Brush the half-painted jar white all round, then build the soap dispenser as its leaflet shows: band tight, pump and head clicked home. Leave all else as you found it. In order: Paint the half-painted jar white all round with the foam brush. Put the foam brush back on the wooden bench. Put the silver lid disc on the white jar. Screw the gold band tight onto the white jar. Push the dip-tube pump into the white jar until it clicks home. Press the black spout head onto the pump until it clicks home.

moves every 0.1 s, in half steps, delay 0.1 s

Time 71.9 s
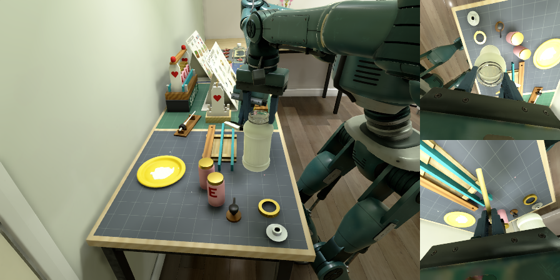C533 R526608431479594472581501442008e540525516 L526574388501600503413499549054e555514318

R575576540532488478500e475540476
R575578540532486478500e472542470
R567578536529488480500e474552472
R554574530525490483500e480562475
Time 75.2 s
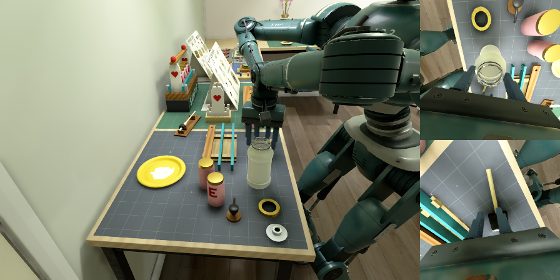C533 R538626448500600500588500452027e538538516 L532604401501600502407500538074e545526330

R432458550 L500460490
R450468539 L502460460e522472461
R468478526 L503476426500500500468e536476433
R484490510 L505496402e545496418
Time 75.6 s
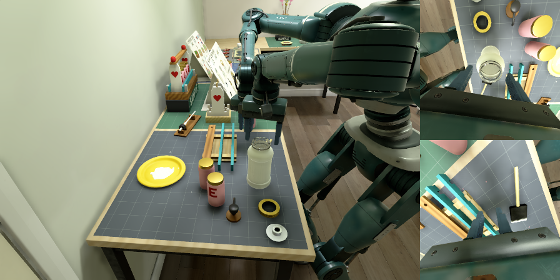C533 R527619456501600500588499452027e545534523 L532597393501600502407500538069e550521323

L506512396498500500500e549508414
L505534400e548518422
L506552406
L507566412498500500500
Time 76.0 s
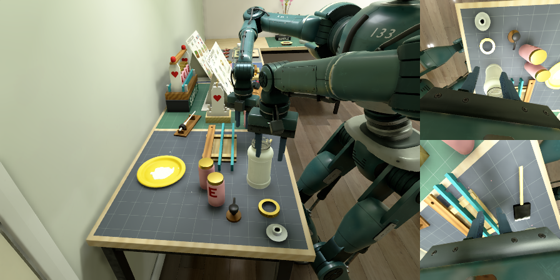C533 R526619456501600500588500452027e545534523 L533603372501600502407500538042e560524306

L507574416498500502500
L506574422
L507570428
L504554444
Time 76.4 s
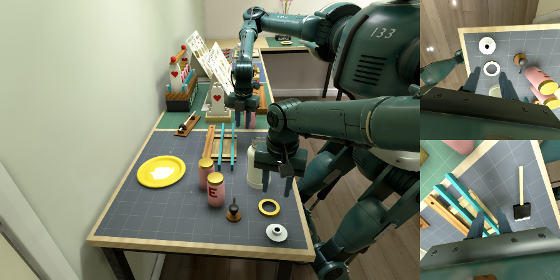C533 R526619456500600500588500452027e545534523 L535618356500600501407500538042e569533296

L501534464
R500500502 L500514484
hold
L500500500
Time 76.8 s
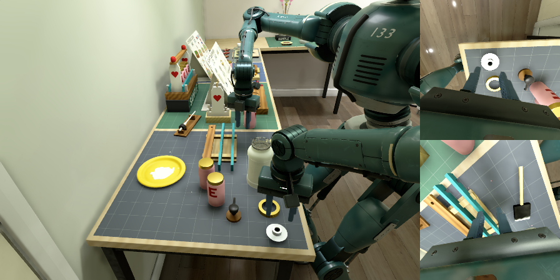C533 R526619456501600500588500452027e545534524 L535623351500600500407500538042e571535294

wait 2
L500510500498500500494
L500524500
L498542502e487514508
L498552502e482520513
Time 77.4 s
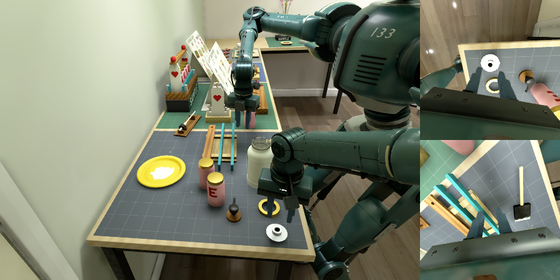C533 R526619457500600500588500452027e545534524 L535626351500600499407501537036e569537295

L500556500
L500550500
L500536500
L498518500502500502500
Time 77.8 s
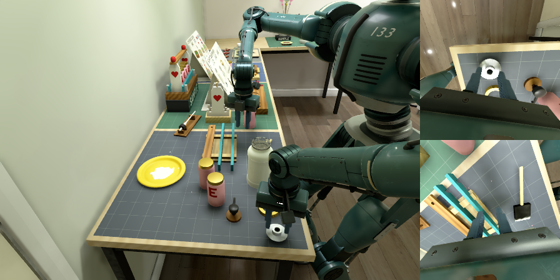C533 R526619457500600500588500452027e545533523 L535637351501600499407501538036e567542297

L500506500
hold
L500500500
L500500500500500500464
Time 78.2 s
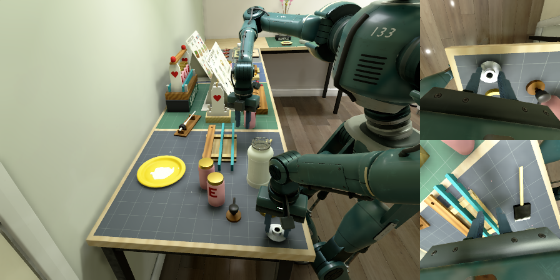C533 R526619457500600500588500452027e545533523 L535639351500600500407500538036e567542297

hold
hold
hold
hold
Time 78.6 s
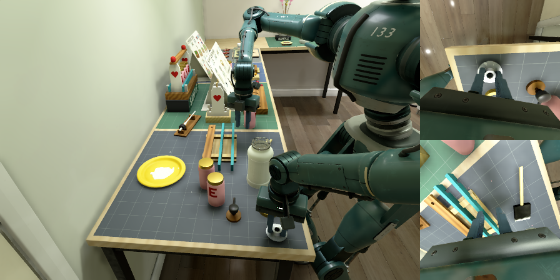C533 R526619457500600500588500452027e545533523 L535639351500600500407500538023e567542297

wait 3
L500484500
L500468502
L500448516
L501436535
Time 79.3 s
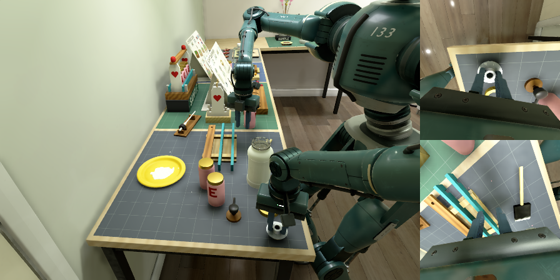C533 R526619456500600500588500452027e545533523 L535632352500600500407500537023e568539296

L500426555498500500500e474460524
L500424569
L499424575
L499426573
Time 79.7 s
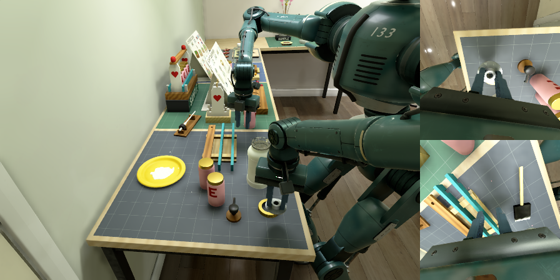C533 R526619457501600500588500452027e545533523 L534617365499600499407500537023e562532302

L499426573
L501426575
L501424575500498498500e469458556
L497428574e473454557
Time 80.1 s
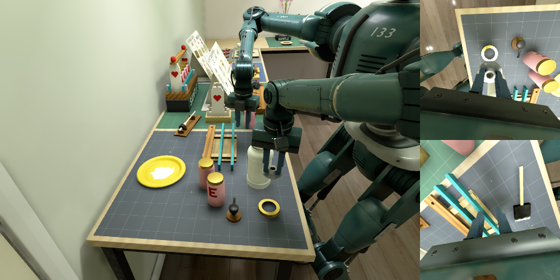C533 R526619457500600500588500452027e545534523 L534603379500600499407500537023e555524313

L492444580e470468564
L490466583
L487490573
L488504555
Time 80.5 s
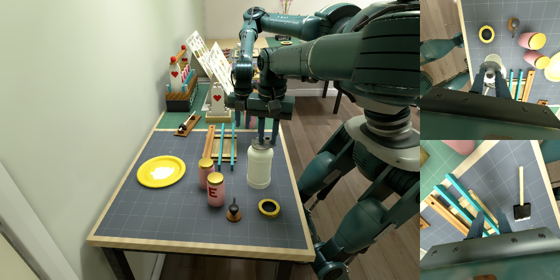C533 R526619457500600500588500452027e545534524 L533592395500600499407501537023e548519327

L492506529
L497504510
hold
hold
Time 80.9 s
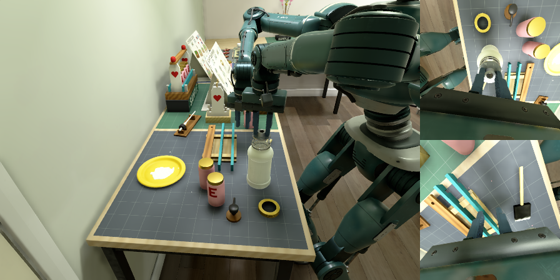C533 R526619457500600500588500452027e545534524 L531593401500600500407500537023e547520330

L500500500
hold
L500500500502500500500
L500504500509500497500
L500510502517500494500
L500514502522500491500
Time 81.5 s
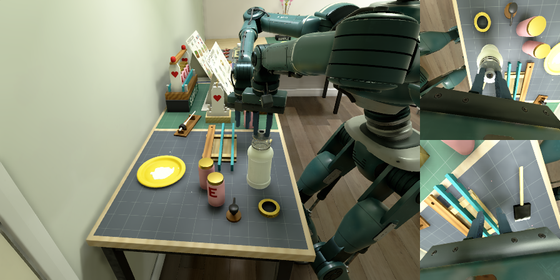C533 R526619457500600500588500452027e545534524 L531594401502600506407500537023e547522327

L502514502522500491500
L500514500515500496500
L500514500506500499500
L500510498
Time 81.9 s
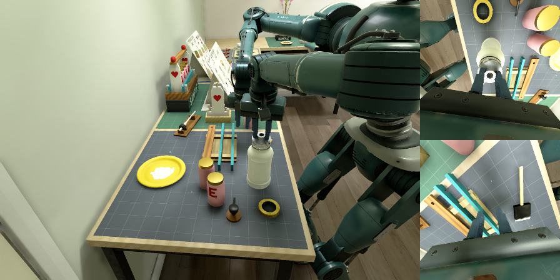C533 R526619456500600500588500452027e545534524 L531597401506599516407499537023e549527322

L499506496498500500500
L497504493496500501500
L497504493489500504500
L499504496483500508500
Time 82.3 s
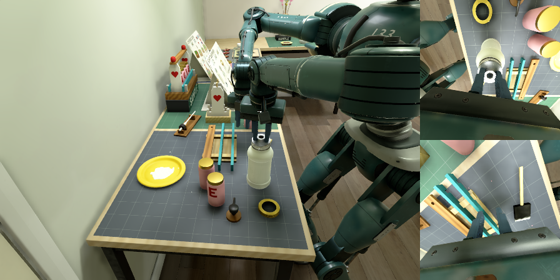C533 R526619457500600500588500452027e545534524 L531598400504599513407499537023e548527323

L500504500479500507500
L502506502483500508500
L501506504489500504500
L502504502493500503500
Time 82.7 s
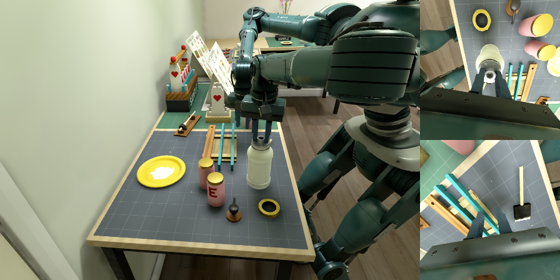C533 R526619457500600500588500452027e545534524 L531599400500600502407499537023e546524330

hold
hold
hold
Re505518507
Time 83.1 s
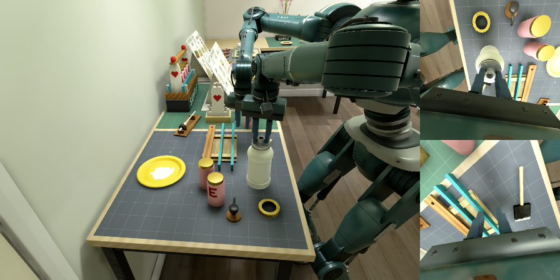C533 R526619457500600500588500452027e545534524 L531599401499600500407499537023e546523330

Re510536514
Re512544514 Le500498502
R500500502e514544512
R500500502502500502500e513542510
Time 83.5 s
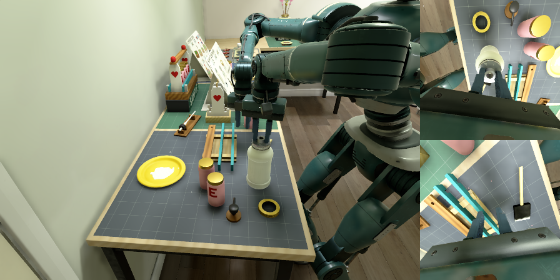C533 R526619456501600500588499452027e547542526 L531599401499600500407499537023e546523330

R500500502e513542508
Re513538508
Re512538504
R498500502e514540504
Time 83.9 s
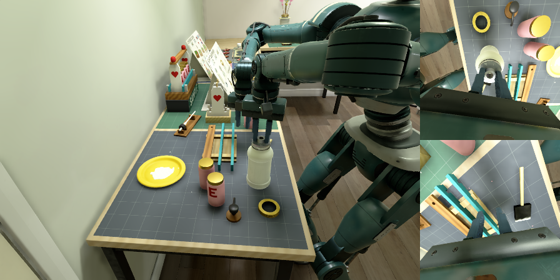C533 R526619456500600500588500452027e550550528 L531599401499600500407499537023e546523330

Re510530501
hold
hold
hold
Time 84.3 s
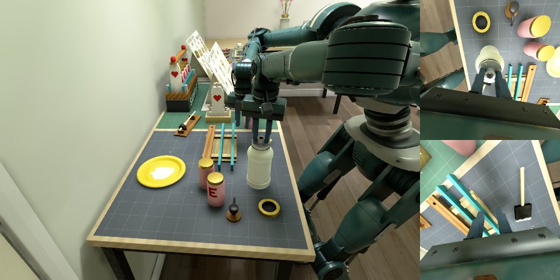C533 R526619456500600500588500452027e551554528 L531599401499600500407499537023e546523330

L500500500
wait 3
R502494488500500498540 L500500500500500500515
R502484474500500498540 L500498500
R504468448500498500540 L500482498
R507456426500498500540 L501464492
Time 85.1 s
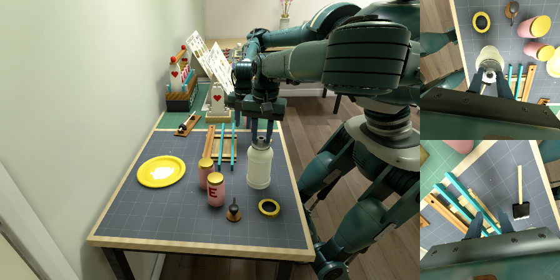C533 R527616451500600500588500453046e547554524 L531598401499600500407499537038e546522330

R507446412500498500536 L505454466
R508444408500498500500 L510454437
R508442406500496500500 L511456415
R508442406 L514458407
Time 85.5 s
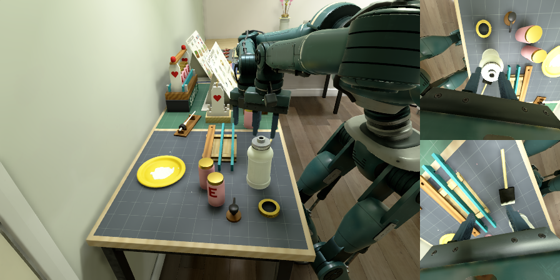C533 R528606435500600500589500454078e534553508 L533589392499600500407499537038e553518319

R506442406500498500500 L514460405
R506444406498498500500 L514460407e568488423
R508444406498496500500 L514462407
R508444408 L514462409
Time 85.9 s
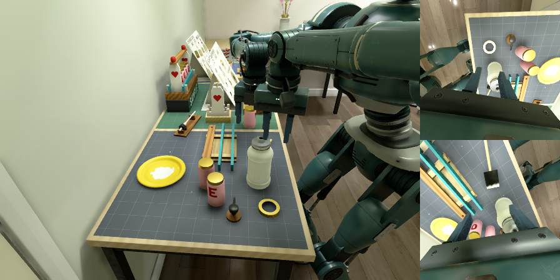C533 R530593415500600500590500456082e525549488 L536580372499600500407499537038e567516302

R508444408500498500500e480462402 L512460407
R507452410500498500500e488460405 L512460407
R507472416500496500500 L513462411
R505498426 L512466421
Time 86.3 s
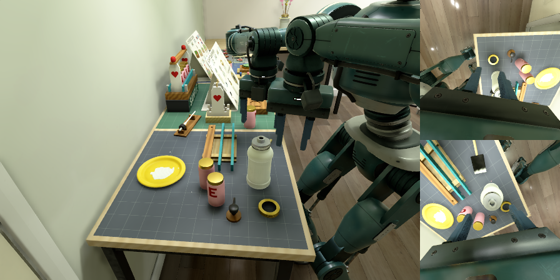C533 R532583396501600501591500458082e523542468 L539572352499600500407499537038e583519290

R503530438498498502500 L507476442e546504477
R504558448498498502500 L504486462
R504582458500496500500 L502494484
R504598462500496500500 L501498494
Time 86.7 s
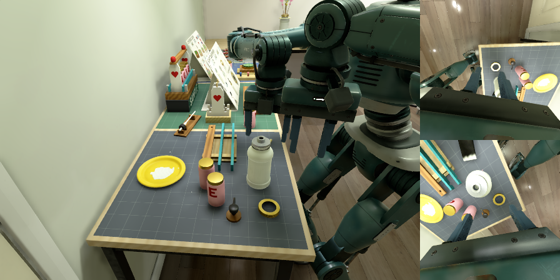C533 R533590384500600500591500459082e524546458 L540568342499600500407499537038e591520286

R501604464
R501602466500498502500
R503598466500496500500
R505590468
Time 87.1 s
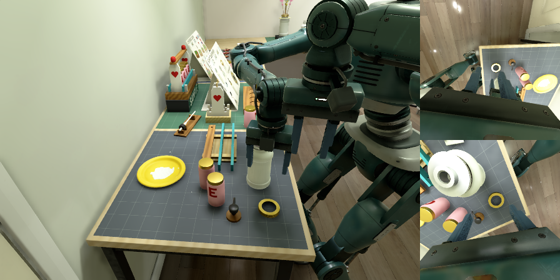C533 R534612376500600501592500461082e527557451 L540568341499600500407499537038e591519286

R503568478498498500500
R500544486498498502500
R499520492
hold
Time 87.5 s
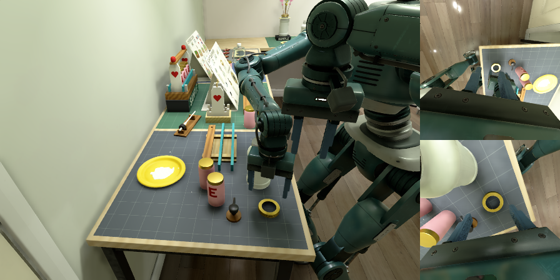C533 R534624371500600500593500463082e529562447 L540568341499600500407500537038e591519286

hold
hold
R502510500500500500491
R506522499
R510540498
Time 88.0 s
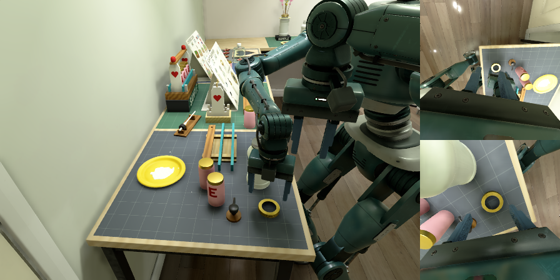C533 R535626371500600500593500463077e530564447 L540568341500600500407500537038e591520286

R510552498
R508554499502500500500
R502548500
R500532500
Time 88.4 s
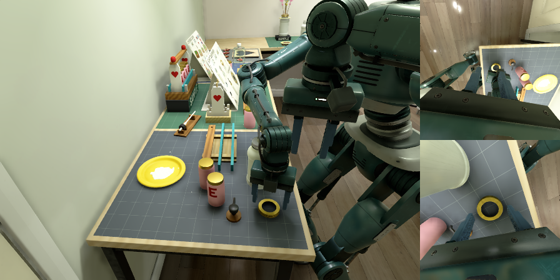C533 R536636371500600501593500463073e532569446 L540568341500600500407500537038e591519286

R500520500
hold
R500502500
hold
